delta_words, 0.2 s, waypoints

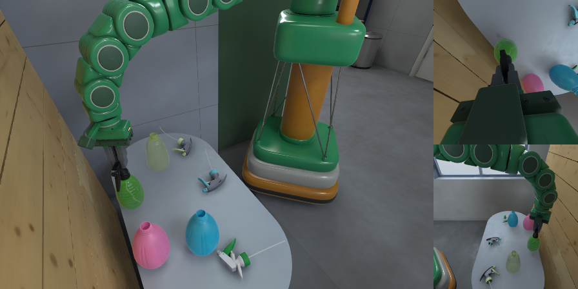R -267 440 501, -1 100 0, 100 1 5, 14. Camera 619, 0 60 80, 100 0 0

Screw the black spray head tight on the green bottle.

R right 0 tipaway 0 open 37
